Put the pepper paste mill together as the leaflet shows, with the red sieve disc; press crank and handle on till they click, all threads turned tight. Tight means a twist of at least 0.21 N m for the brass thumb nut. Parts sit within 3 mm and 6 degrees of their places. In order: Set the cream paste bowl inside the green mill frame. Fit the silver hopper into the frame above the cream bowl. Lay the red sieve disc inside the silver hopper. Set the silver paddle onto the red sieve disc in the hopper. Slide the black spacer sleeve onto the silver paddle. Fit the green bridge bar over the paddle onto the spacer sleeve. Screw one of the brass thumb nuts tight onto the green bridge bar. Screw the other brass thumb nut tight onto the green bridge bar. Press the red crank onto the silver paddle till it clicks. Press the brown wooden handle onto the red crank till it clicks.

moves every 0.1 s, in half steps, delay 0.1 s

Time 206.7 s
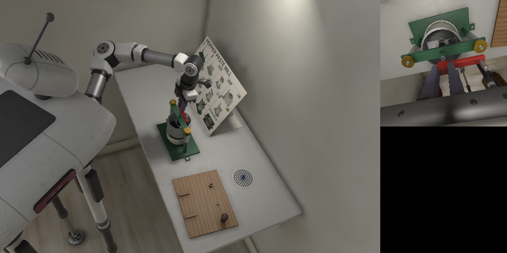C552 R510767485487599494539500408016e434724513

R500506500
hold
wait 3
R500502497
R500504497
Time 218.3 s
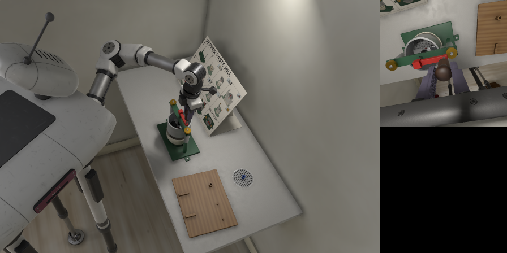C552 R517760470498600500539501408026e441720510

hold
hold
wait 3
R500504500
R500508500
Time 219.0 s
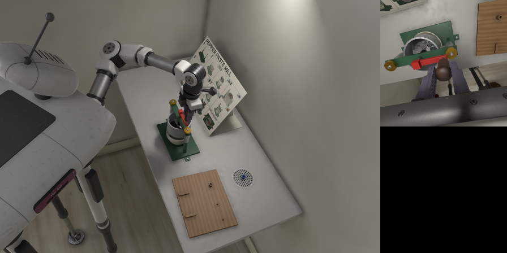C552 R517761470498600500539501408026e441720510

R500512500
R500512500
R500512500
R500510500
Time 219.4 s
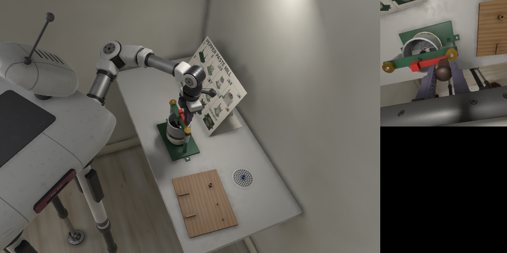C552 R517764470498600500539501408026e441721511

R500510500
R500512500
R500512500
R500512500
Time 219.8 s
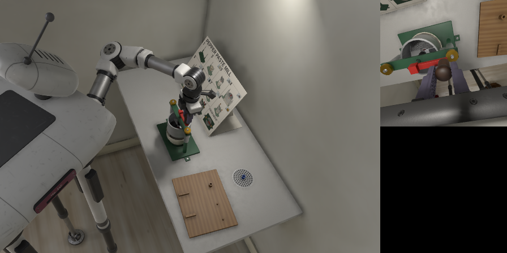C552 R517766470498600500539501408026e441723511

R500512500
R500510500
R499512501
R499514501
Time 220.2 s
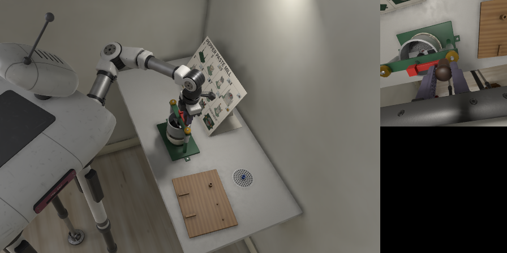C552 R517768469498600500539501408026e441724512

R499518504
hold
hold
R499504504
R497494506
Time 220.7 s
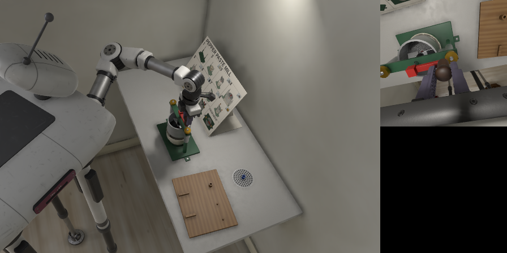C552 R517768469499600500539501408026e441724512

R496488507
R497486506
hold
R499494501
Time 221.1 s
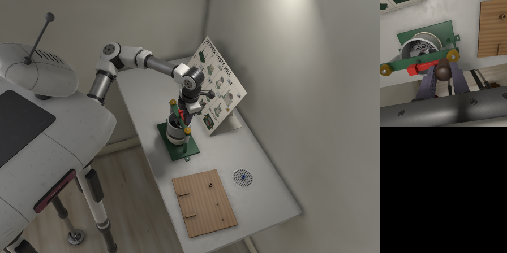C552 R517767470498600499539500408026e440724512

hold
hold
R500500497
R500504494503500500516
hold
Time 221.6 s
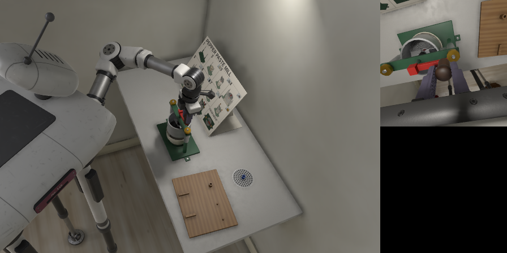C552 R517767470498600500539501408026e440724512

hold
hold
hold
hold
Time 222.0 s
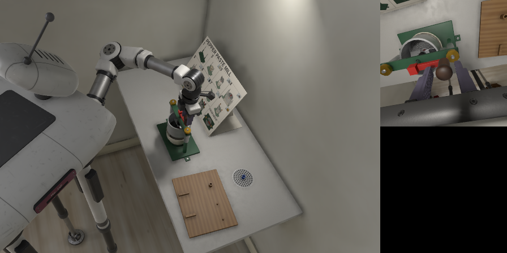C552 R517767470498600501539501408042e440723512

R500502500
hold
hold
hold
R500488500
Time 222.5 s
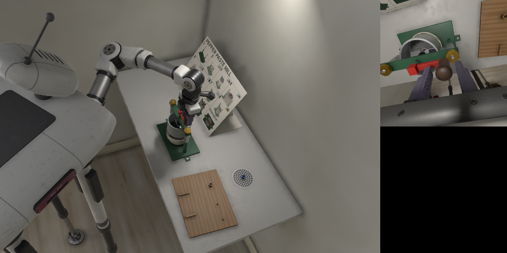C552 R517767470498600501539501408042e440723512

R500472500
R500448497
R498430487
R494424460
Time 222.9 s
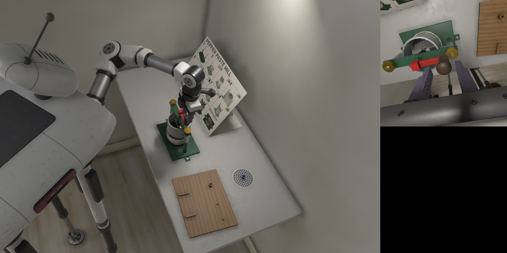C552 R517761469498600501539501408042e441721511

R492428434
R492438428
R492450434
R494464452e512470479
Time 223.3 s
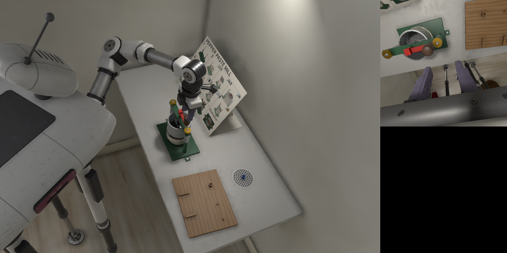C552 R515746458498600501539502408042e445712505

R495478470e505480486
R498488484e504490493
R500494492
hold
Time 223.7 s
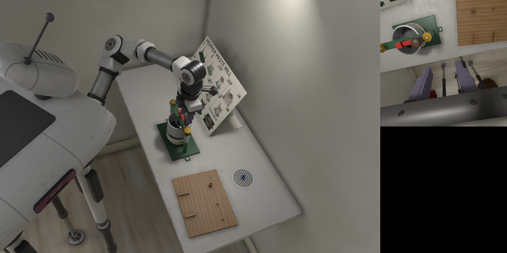C552 R514740450498600501539502408042e447707502

hold
hold
hold
hold
